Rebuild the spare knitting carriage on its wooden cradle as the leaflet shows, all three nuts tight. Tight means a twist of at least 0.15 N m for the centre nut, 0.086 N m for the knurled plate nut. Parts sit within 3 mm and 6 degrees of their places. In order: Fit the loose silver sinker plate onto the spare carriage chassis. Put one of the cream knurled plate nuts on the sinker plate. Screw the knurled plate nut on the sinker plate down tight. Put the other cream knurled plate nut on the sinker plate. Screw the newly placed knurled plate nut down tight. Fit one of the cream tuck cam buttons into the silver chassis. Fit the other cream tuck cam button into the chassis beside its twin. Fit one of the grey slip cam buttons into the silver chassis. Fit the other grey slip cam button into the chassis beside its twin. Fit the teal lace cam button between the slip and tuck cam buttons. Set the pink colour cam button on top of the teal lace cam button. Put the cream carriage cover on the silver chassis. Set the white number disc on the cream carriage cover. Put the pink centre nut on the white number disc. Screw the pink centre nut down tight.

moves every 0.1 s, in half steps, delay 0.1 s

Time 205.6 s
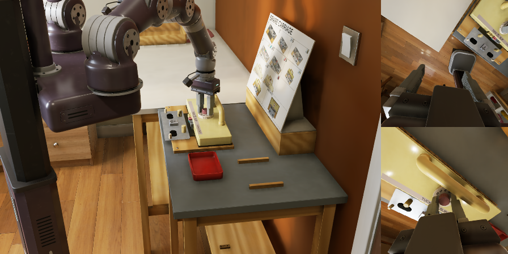C526 R511653596500600500586500450032e487547551 L441600634500600499550500414094e420489594

R500498504500380498500
R497498510500380498500
R495498509500380500500e499504508 Le500502502
R496498500500380500500
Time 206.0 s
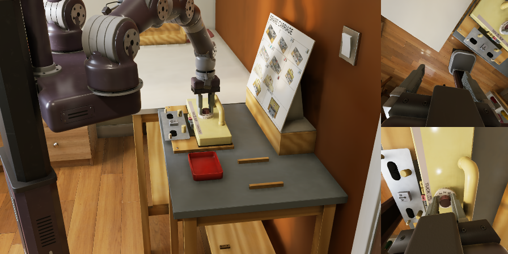C526 R511653598500600500594500533032e487548551 L441600634500600499550500414094e420489594

R499498494500382500500
R503496492500382498500
R505496491500380498500
R502498496500380500500
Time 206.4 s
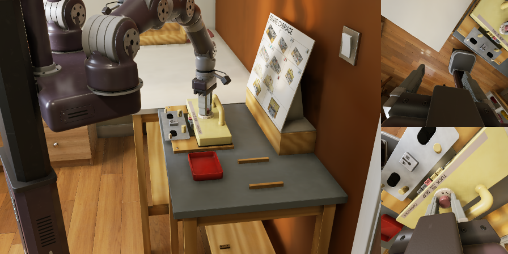C526 R511653597500600500536500593032e487548552 L441600634500600499550500414094e420489594

R500500496500382500500
R500498496500382500500
R500498498500394500500
R500498498500416500500
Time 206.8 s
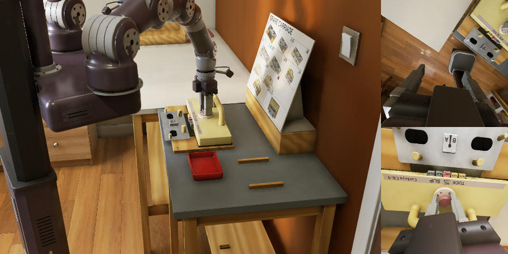C526 R511653597500600499446500584032e487548552 L441600634500600499550500414094e420489594

R498498498500446500500
R500498498502476500500
hold
R500498496
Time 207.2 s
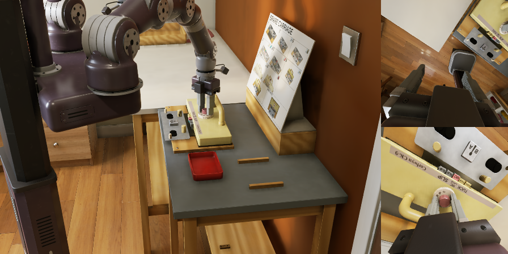C526 R511653597500600500427500569032e487548552 L441600634500600499550500414094e420489594

hold
R498498498500500500490
hold
hold
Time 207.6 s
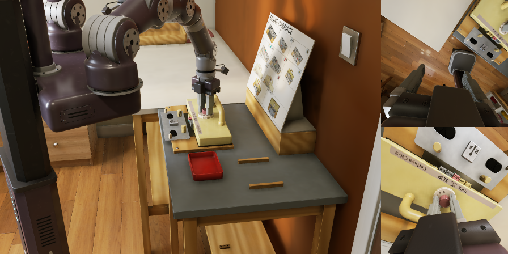C526 R511653597500600500427500569026e487547552 L441600634500600500550500414094e420489594

hold
R500498498500508500493
R500498498500522500504
R500498498500550500500
R500498498500586500500
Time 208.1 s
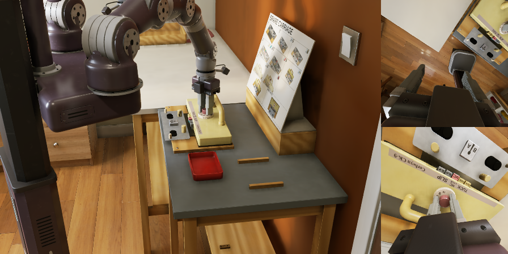C526 R511653597500600500432500574026e487548552 L441600634500600500550500414094e420489594

R500498498500610500500
R500498498500618500500
R500498496500618500500
R500498496500620500500
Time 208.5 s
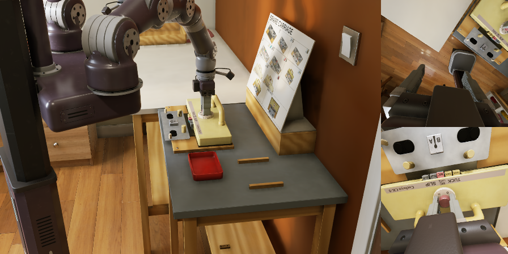C526 R511653597500600500497500600026e487548552 L441600634500600499550500414094e420489594

R500498496500620500500
R500498496500620500500
R500498496500620500500
R500498496502618500500
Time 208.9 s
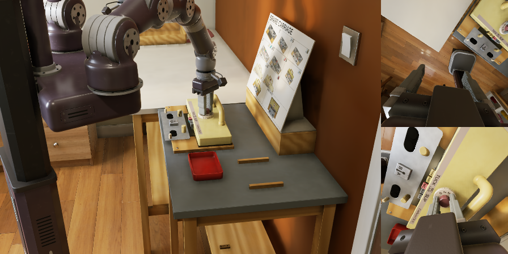C526 R511653597500600500575500567026e487548552 L441600635500600499550500414094e420489594

R500498496502618500500
R498498496500620502500
R498498496500620502500
R498498496500620502500
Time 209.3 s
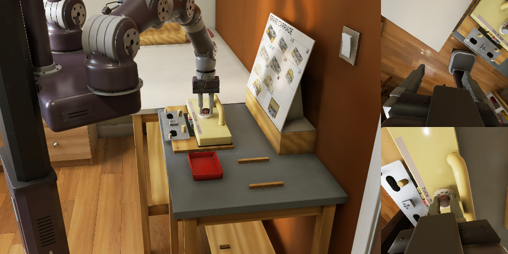C526 R511653597500600500599500487026e487548552 L441600634500600499550500414094e420489594

R498498496500620502500
R498498496500620500500
R498498496502618500500
R498498496502620500500
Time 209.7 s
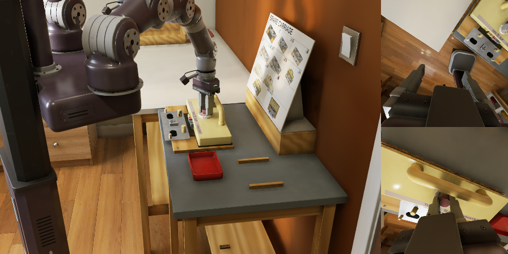C526 R511653597500600499554499416026e487548552 L441600634500600499550500414094e420489594

R498498496502620502500
R498498496502620502500
R498498496500618502500
R498498496500618500500
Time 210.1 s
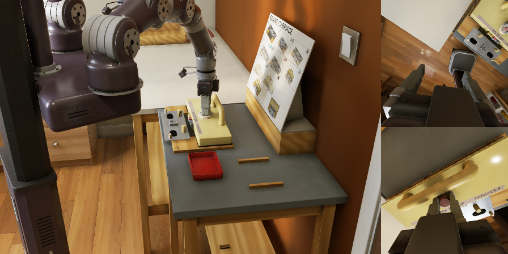C526 R511653597500600500471500404026e487548551 L441600634500600499550500414094e420489594

R498498498500620500500
R498498498502620500500
R498498498502606500500
R498496498502584500500
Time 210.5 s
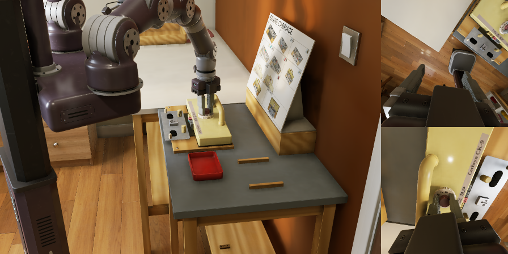C526 R511653597500600500408500460026e487548552 L441600634500600500550500414094e420489594

R498496498500554500500
R498496498500524500500
hold
hold
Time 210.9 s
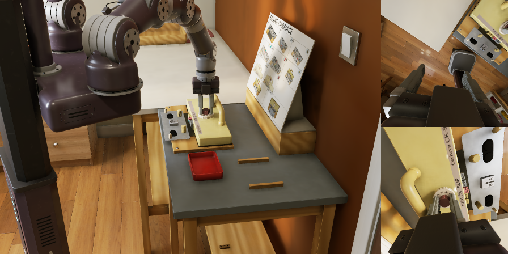C526 R511653597500600499400500501026e487548551 L441600634500600499550500414094e420489594

R498496498500500500510
R498496498500500500505
R500498498502498500500
R500498498502486500500
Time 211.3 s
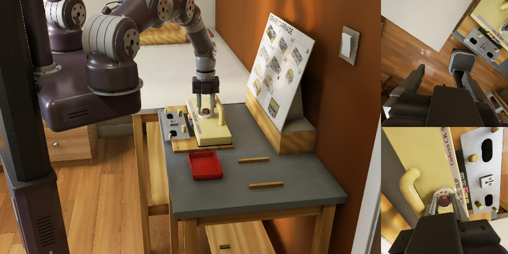C526 R511653597500600499400500502031e487548552 L441600634500600500550500414094e420489594

R500498498500468500500
R498498502500434500500
R494498505500404500500
R494498501500390500500
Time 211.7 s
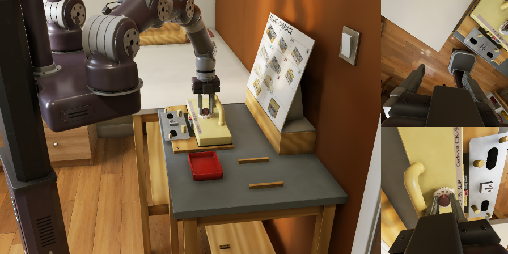C526 R511653597500600500403500477031e487548552 L441600634500600500550500414094e420489594

R498498496500386500500
R503498492500386500500
R505498491500386500500
R503498494500386500500
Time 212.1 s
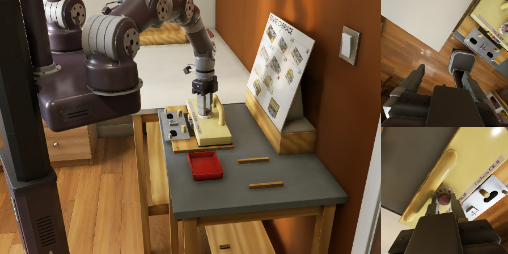C526 R510653597500600500450500413031e487548552 L441600634500600499550500414094e420489594

R500498496500386500500
R500498498500386500500
R498498498500388500500
R497498492500386498500
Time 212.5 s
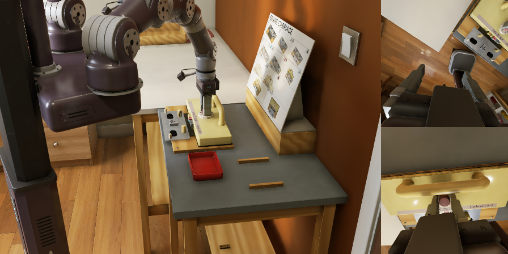C526 R511653597500600500530500404031e487548551 L441600634500600499550500414094e420489594

R495498490500386498500
R497498490500386500500
R502498496500386500500
R502498504500386500500
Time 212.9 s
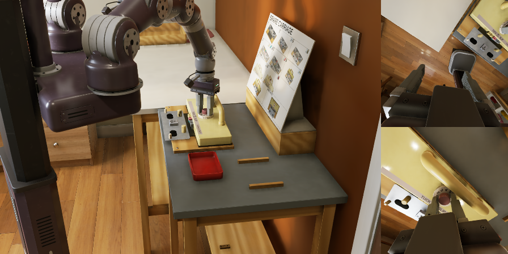C526 R510653596500600500590500457031e487547551 L441600634500600499550500414094e420489594

R501498510500390500500
R499498506500410500500
R500498496500434498500
R501498494500464498500
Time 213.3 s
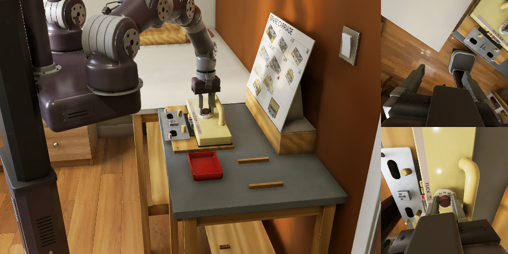C526 R511653597499600500595501531031e487549551 L441600634500600499550500414094e420489594

hold
hold
hold
R498498496500500500485
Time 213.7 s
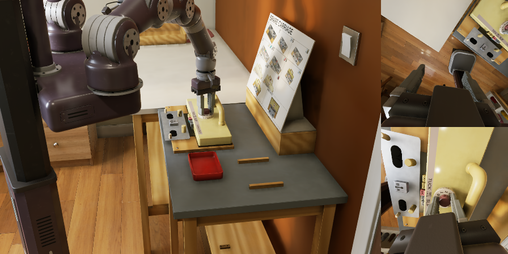C526 R511653597500600500589500546031e487548551 L441600634500600500550500414094e420489594

hold
hold
hold
R498498496500508500500
R498498496500522500500
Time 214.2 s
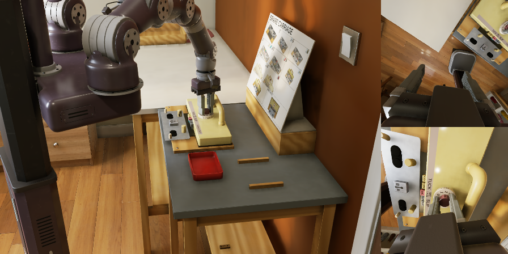C526 R511653597500600500589500546026e487548551 L441600634500600499550500414094e420489594

R498498496500552500500
R498498496502588500500
R498496496502612500500
R498496496500620502500
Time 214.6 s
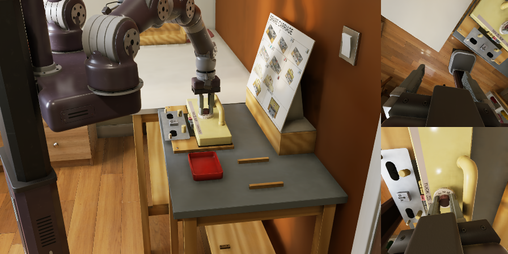C526 R511653597500600500599500511026e487548551 L441600634500600499550500414094e420489594

R498496496500624502500
R498496496500624502500
R498496496502622502500
R498496496502622500500
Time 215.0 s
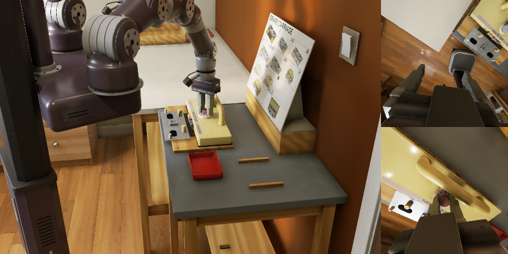C526 R511653597500600499564499423026e487548551 L441600634500600499550500414094e420489594

R498496496500622502500
R498496496500624502500
R498496496502622500500e504496504 Le502504502
R498496496502622500500
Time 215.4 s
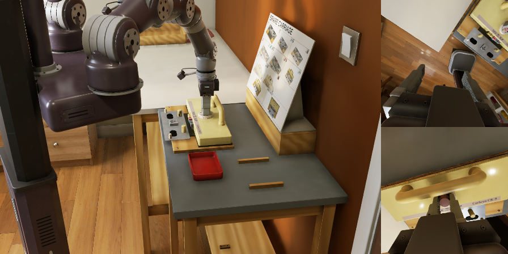C526 R511653597500600499493499400026e487548551 L441600634500600499550500414094e420489594

R500496496500624500500
R500496496500624502500
R500496496502612500500
R500498496502588500500
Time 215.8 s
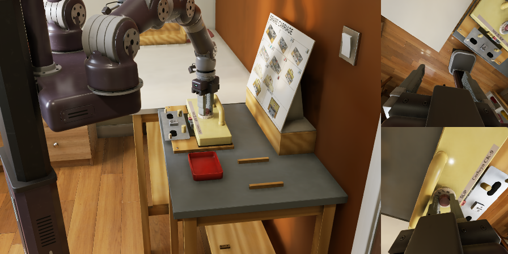C526 R511653597500600499419499441027e487548552 L441600635500600499550500414094e420489594

R498498496500556500500
R498498496500528500500
hold
hold
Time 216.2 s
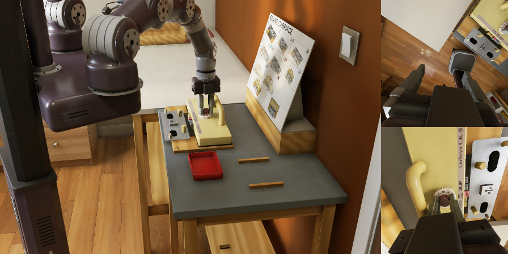C526 R511653597500600500402500481026e487548552 L441600634500600500550500414094e420489594

hold
R498498496500510500500
R498498496500520500500
R498498496500520500500
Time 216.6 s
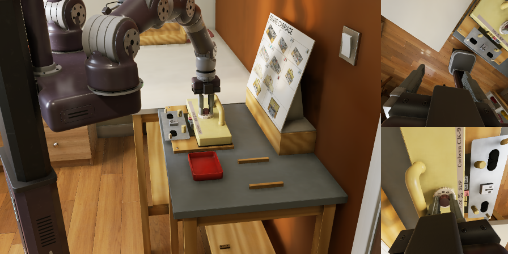C526 R511653597500600500401500484026e487548552 L441600634500600499550500414094e420489594

R498498496500514500500
hold
hold
R498498496500502502510
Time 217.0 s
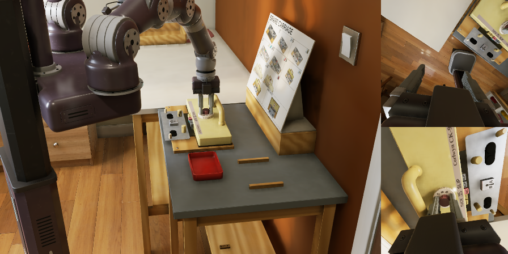C526 R511653597500600500400500495026e487548552 L441600634500600499550500414094e420489594

R498498496500500502506
R498498498500500500500
hold
R500494498
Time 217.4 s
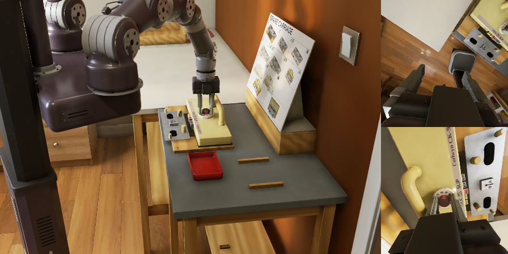C526 R511653597500600500400500495032e487548552 L441600634500600500550500414094e420489594

R500476496
R500454496
R500426496
R497408490
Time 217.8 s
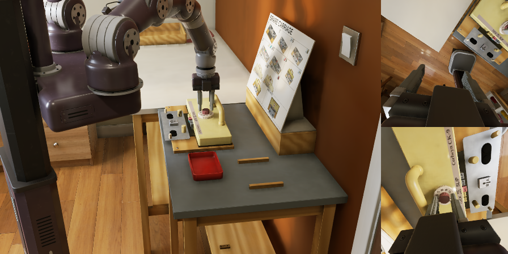C526 R511649597500600500400500495032e487543551 L441600634500600499550500414094e420489594

R492400477
R484404463
R481420454
R481438452
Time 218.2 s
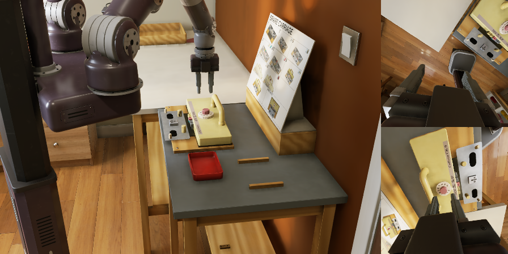C526 R509629593500600500400500495032e485525547 L441600634500600499550500414094e420489594

R484458459
R489472473
R494486484
hold
